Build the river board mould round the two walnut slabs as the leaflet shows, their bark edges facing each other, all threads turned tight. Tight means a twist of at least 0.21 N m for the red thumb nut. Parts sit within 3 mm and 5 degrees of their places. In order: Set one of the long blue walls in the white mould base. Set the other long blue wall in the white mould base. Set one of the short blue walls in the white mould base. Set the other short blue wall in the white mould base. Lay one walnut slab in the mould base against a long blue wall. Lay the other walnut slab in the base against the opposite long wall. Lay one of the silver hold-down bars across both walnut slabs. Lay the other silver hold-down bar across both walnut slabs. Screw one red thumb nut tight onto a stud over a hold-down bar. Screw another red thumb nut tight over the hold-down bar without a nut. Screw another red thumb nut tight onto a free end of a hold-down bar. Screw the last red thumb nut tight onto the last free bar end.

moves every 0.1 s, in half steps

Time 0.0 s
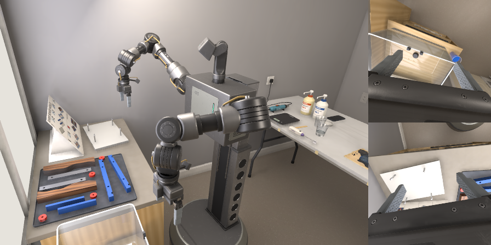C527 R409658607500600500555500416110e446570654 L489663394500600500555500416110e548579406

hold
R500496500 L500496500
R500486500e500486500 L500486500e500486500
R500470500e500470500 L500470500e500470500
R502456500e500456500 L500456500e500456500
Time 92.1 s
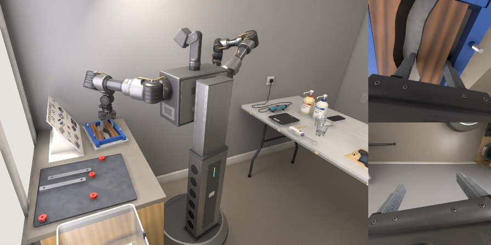C527 R564651717500600500422500438110e613563685 L368715626491599495583510555063e373613579

hold
L498496501505500491500
L501490502515502479500
L500484500521502467500
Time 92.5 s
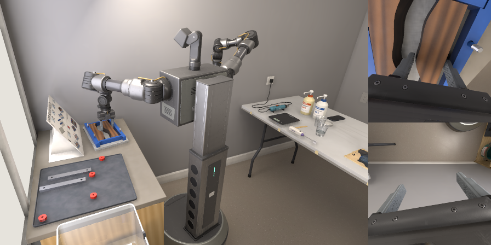C527 R564651718500600500422500438110e613563685 L368715626500600500584500554063e372613575

L500482500524502464500
L502486504520500470500
L510492509
L519498514
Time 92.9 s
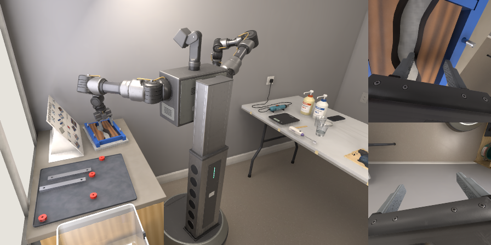C527 R563651717500600500422500438110e613563685 L369712627517598511582480553063e369614566

L524498516
L520500511
hold
L503490501
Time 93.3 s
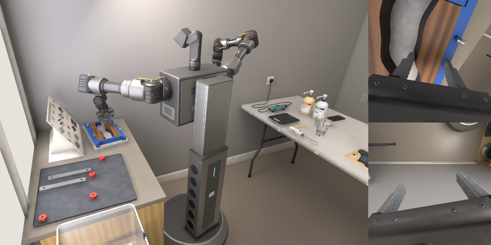C527 R564651717500600500422500438110e613563685 L372712629516598511582481553063e369614568

L497468499
L496444495500498500477
L495432487499496498500
L494442476497490499500e491460469
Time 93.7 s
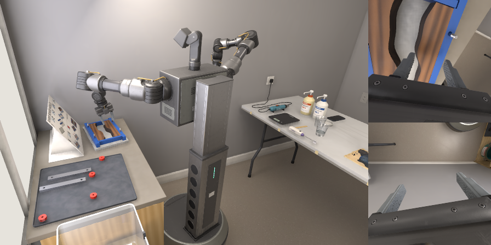C527 R564651717500600500422500438110e613563685 L371702627517598511581480555055e368609565

L490466461496484500500
L488488440493472499500
L483500414491460499500
L478502392491450499500
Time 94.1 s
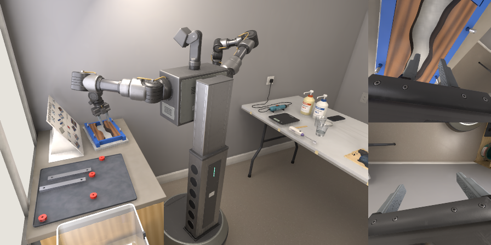C527 R564651718500600500422500438110e613563685 L368699614515598510568483572040e366606554

L476506376488444498500
L477506367488442498500
L476508365489442500500
L475510363490442502500
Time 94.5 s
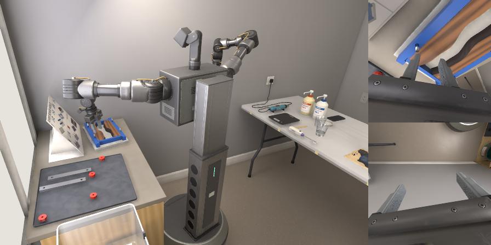C527 R564651717500600500422500438110e613563685 L363700588511599508534489593040e366608531

L476510365490444502500
L475512363490448502500
L475512363492450501500
L476514365492454501500
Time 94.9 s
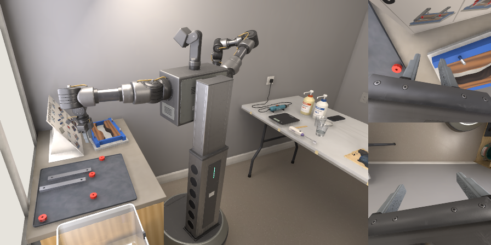C527 R564651717500600500422500438110e613563685 L358703562508600506499494600040e371611508

L476516365493460503500
L477518367493466503500
L475520367495468504500
L475522367495472504500e554516423
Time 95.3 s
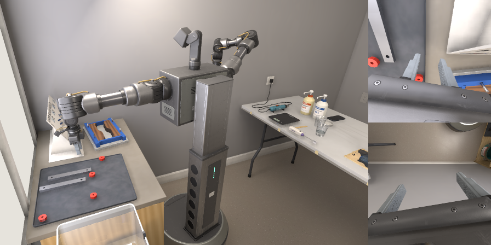C527 R564651717500600500422500438110e613563685 L354706535505600503475498597040e380614489

L476524365495474504500e555518429
L477522373495480504500e551518440
L479522383496482506500e546514448
L481518404496488506500e533510465
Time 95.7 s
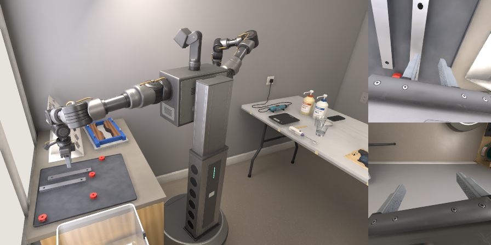C527 R564651717500600500422500438110e613563685 L349711511501600501462499593040e390617476

L487514427497492503500
L490508456499496503500
L496504480
L498500496498498501500
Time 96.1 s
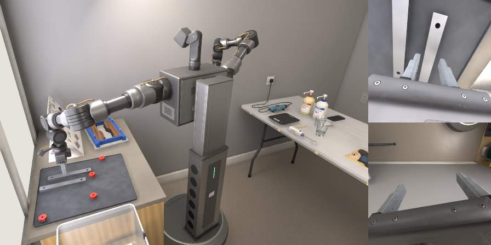C527 R564651717500600500422500438110e613563685 L348713503500600501460499592040e394618473

hold
hold
L501518502
L501536502
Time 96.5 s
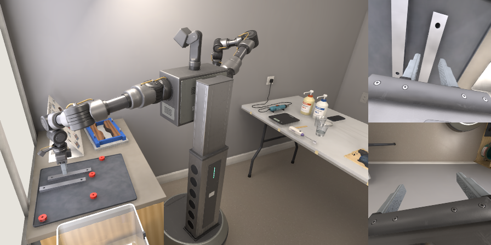C527 R564651717500600500422500438110e613563685 L348715503500600500459500591040e393618473

L500544500
L498538501500500500460
L500524500
hold
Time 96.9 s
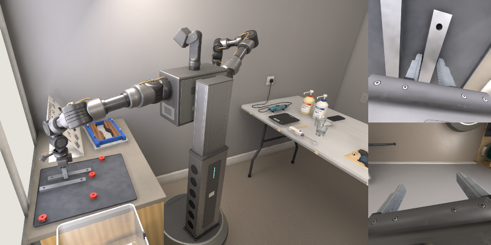C527 R563651717500600500422500438110e613563685 L348721503500600500459500591028e390617476

hold
hold
hold
L501494502
L499476503
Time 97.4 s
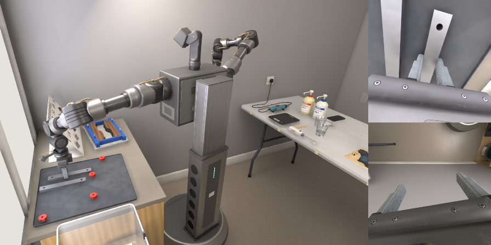C527 R563651717500600500422500438110e613563685 L348721503500600500459500591027e391617476

L501452502
L502432506
L508422514
L513438531500498500500e504488494
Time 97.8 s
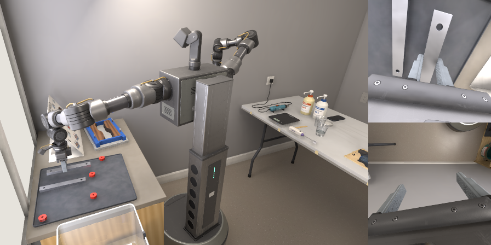C527 R564651717500600500422500438110e613563685 L348709504500600500459500591027e394617473

L522458552e493482505
L531470578500498500500
L536470602500496500500
L540468620
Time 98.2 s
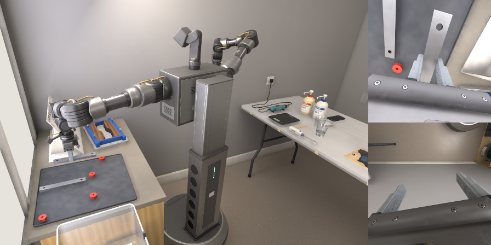C527 R563651717500600500422500438110e613563685 L353702518499600500457500590027e391614475

L542466626501496497500
L538468632501496497500
L532472634501496497500
L527478636500496500500
